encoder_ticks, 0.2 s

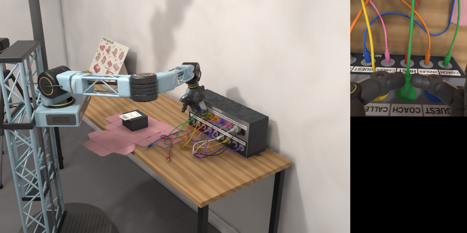R joints 33 82 83 101 -91 70 -57, 764 209 137, 18 15 -97, -58 81 1, 6, tips 0 -17 158, 30 103 173, 0 12 161, -30 94 176. Torso joints 564. Base. Camera 612 -1929 1112, 1 91 -42, 100 -1 0
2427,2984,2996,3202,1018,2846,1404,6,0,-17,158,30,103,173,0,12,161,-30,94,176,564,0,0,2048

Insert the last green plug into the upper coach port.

2422,2984,2995,3195,1019,2845,1403,0,0,-3,150,30,108,170,0,-11,145,-30,95,176,564,0,0,2048
